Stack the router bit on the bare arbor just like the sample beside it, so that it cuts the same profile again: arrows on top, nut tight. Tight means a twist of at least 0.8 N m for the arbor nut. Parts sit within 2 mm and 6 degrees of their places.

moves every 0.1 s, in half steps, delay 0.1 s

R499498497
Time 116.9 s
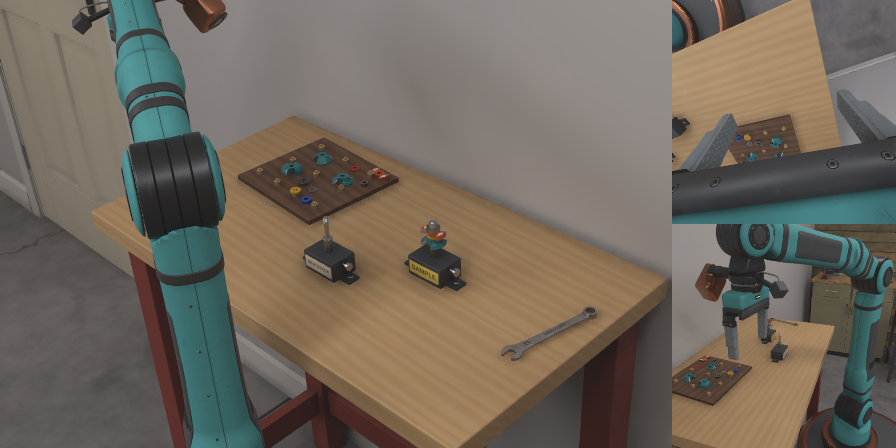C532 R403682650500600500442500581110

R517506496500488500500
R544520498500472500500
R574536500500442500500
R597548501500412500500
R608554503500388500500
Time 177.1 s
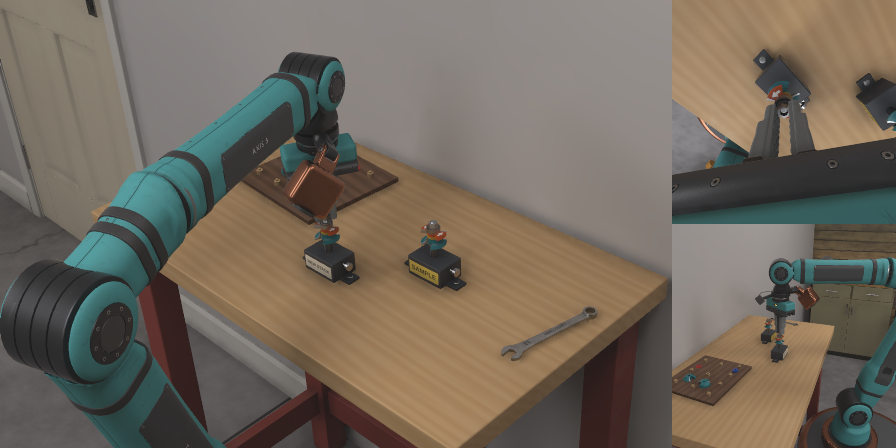C532 R478715588501600500599499513012

R497498501502562501500
hold
hold
hold
hold
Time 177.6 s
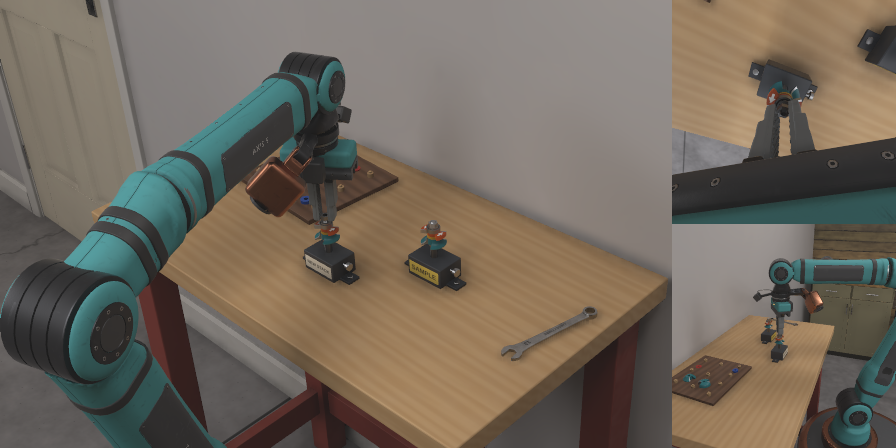C532 R478715588500600500597500476012

R500498500500500500510
R500498500500498500509
hold
R498500499
R498500499500492500500
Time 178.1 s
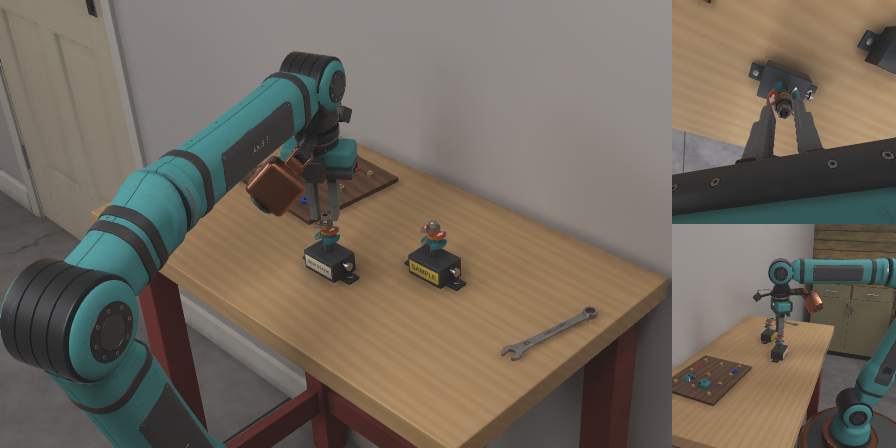C532 R478715588500600500597500476021

R498498499500456500500
R498498499500412500500
R498498499500376500500
R498498499500358500500
R498498499500352500500
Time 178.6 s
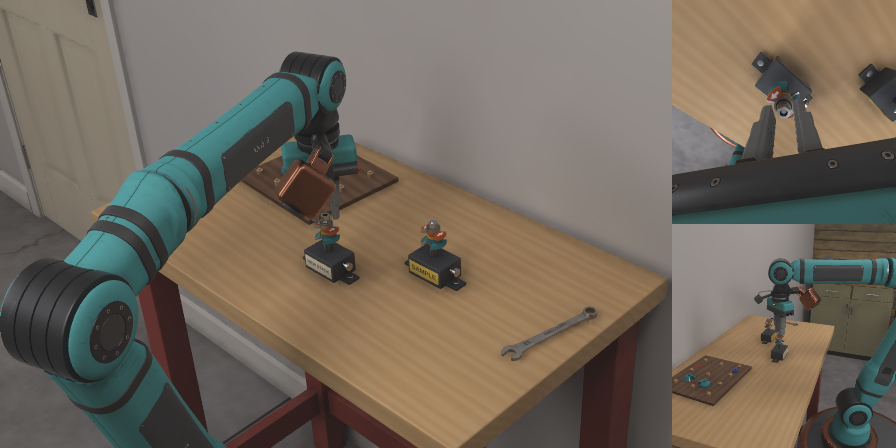C532 R478715588500600500598500521021

R498498499500350500500
R498498499500350500500
R498498499501350498500
R498498499501350498500
R498498499501348498500
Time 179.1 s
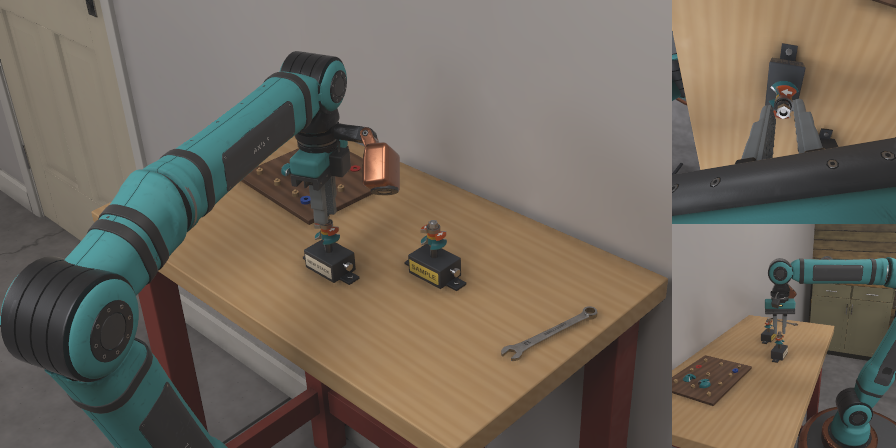C532 R478715588500600500534500594021

R498498499500348500500
R498500499500350500500
R498500499500350500500
R498498499502350501500
R498498499502350501500
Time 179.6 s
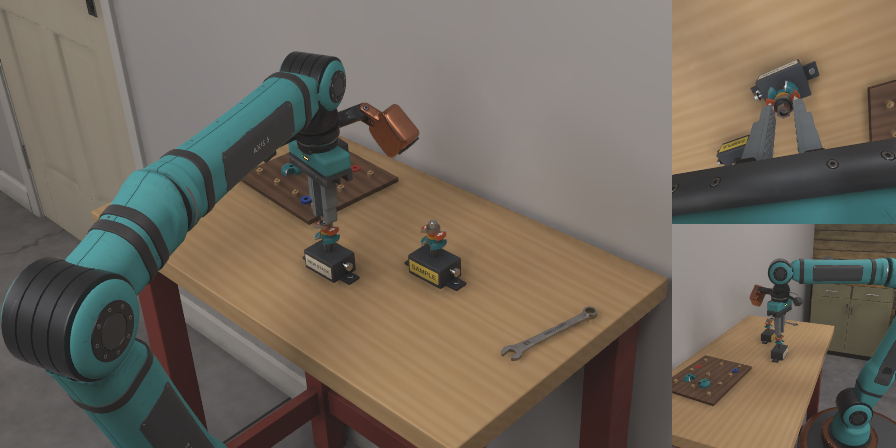C532 R478715588500600499438501578021

R498498499502350501500
R498498499502350501500
R498498499502350501500
R498498499500350500500
R498498499500348500500
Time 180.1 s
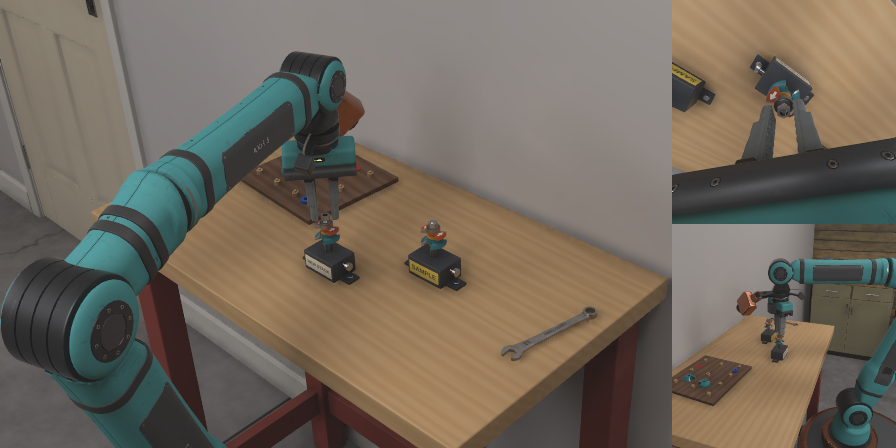C532 R478715588500600500401500488021

R498498499500348500500
R498498499502350501500
R498498499502350501500
R498498499500350500500
R498498499500352500500
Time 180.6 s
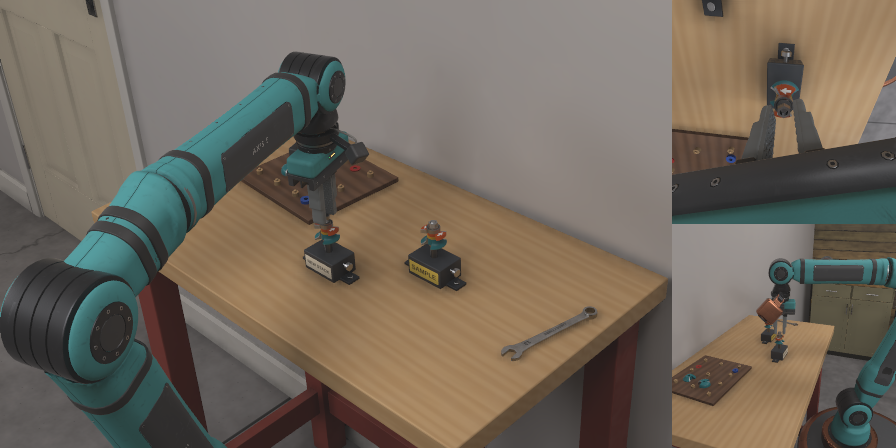C532 R478715588500600500458500409021

R500498500500376500500
R500498500500412500479
R500498500500448500500
R498500499
hold
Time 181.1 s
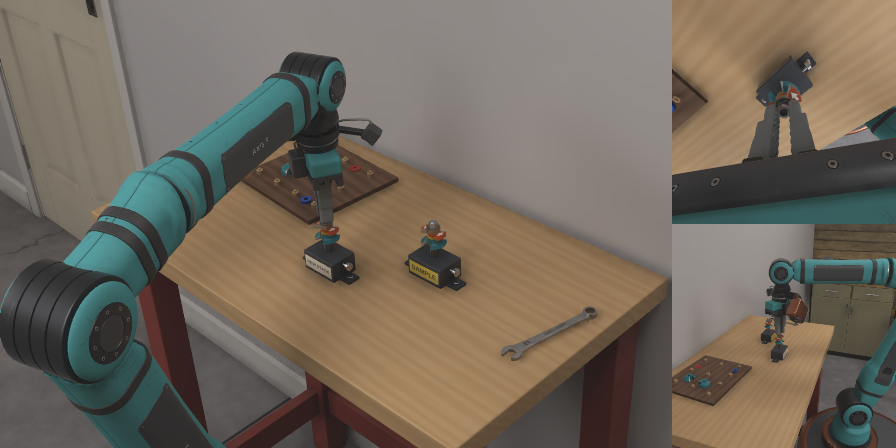C532 R478715588500600501525501403013

R498500499500500500500
R498500499500536500500
R498500499500582500500
R498500499500622500500
R498500499500642500500
